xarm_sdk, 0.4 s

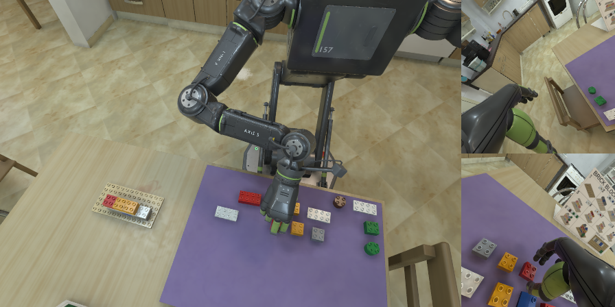R 510 -131 60, 0 -1 -100, 98 -22 0, 39, tips 15 20 125, 23 74 125, 6 74 125, -10 40 66, -21 39 60. L 446 287 304, 0 -1 -100, -100 0 0, 96, tips 15 12 123, 21 -106 124, 4 -106 125, -13 -107 122, -28 -104 102. Base. Camera 746 -232 738, -53 -7 -85, -11 99 -1
right.set_servo_cartesian([510.0, -131.4, 59.9, 179.9, 0.7, 77.3])
right.set_gripper_position(345)
right.move_thumb(15.2, 19.9, 124.6)
right.move_index(23.3, 73.7, 125.3)
right.move_middle(5.8, 73.9, 125.4)
right.move_ring(-10.3, 40.0, 66.0)
right.move_little(-21.2, 39.2, 59.5)
left.set_servo_cartesian([446.2, 286.6, 304.2, 179.9, -0.3, -90.0])
left.set_gripper_position(850)
left.move_thumb(15.0, 12.0, 123.1)
left.move_index(21.1, -105.7, 124.2)
left.move_middle(4.0, -106.2, 125.3)
left.move_ring(-12.6, -106.9, 121.5)
left.move_little(-28.1, -104.4, 102.2)
base.move(0.0, 0.0, 0.0)

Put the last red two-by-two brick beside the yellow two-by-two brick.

right.set_servo_cartesian([510.0, -129.7, 56.0, 179.9, 0.6, 77.4])
right.move_thumb(15.2, 19.6, 124.7)
right.move_index(23.3, 73.8, 126.0)
right.move_middle(5.8, 74.2, 124.9)
right.move_ring(-10.4, 39.9, 65.9)
right.move_little(-21.4, 39.1, 59.2)
left.set_servo_cartesian([446.2, 286.4, 304.2, 179.9, -0.2, -90.0])
base.move(0.0, 0.2, 0.0)
